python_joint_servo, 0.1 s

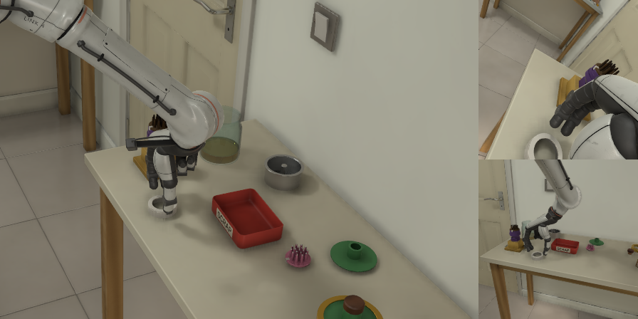R joints 28 32 98 20 76 -144, 582 -127 845, 0 1 -100, 32 95 1, 67, tips 21 22 177, 34 110 178, 9 110 178, -14 57 92, -31 56 84. Torso joints 465. Camera -93 -1206 1751, 53 66 -54, 81 -58 9
arm.servo_j([0.484, 0.550, 1.707, 0.357, 1.324, -2.506])
arm.gripper.move(0.067)
arm.move_thumb(0.021, 0.022, 0.177)
arm.move_index(0.034, 0.110, 0.178)
arm.move_middle(0.009, 0.110, 0.178)
arm.move_ring(-0.014, 0.057, 0.092)
arm.move_little(-0.031, 0.056, 0.084)
torso.move(0.465)

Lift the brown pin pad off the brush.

arm.servo_j([0.472, 0.467, 1.713, 0.346, 1.372, -2.499])
arm.gripper.move(0.057)
arm.move_thumb(0.021, 0.027, 0.177)
arm.move_index(0.034, 0.104, 0.178)
arm.move_middle(0.009, 0.104, 0.178)
arm.move_ring(-0.014, 0.058, 0.094)
arm.move_little(-0.030, 0.055, 0.085)
